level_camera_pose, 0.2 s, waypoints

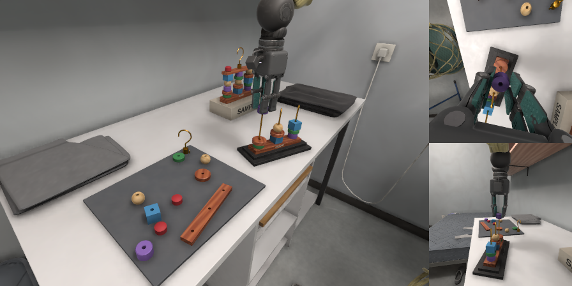R 147 245 629, 1 100 0, -43 1 90, 29. Camera 1204, 1 52 86, 100 -1 0
R537561407501600500457501590029

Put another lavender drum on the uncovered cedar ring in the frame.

R537566407501600500457501590018
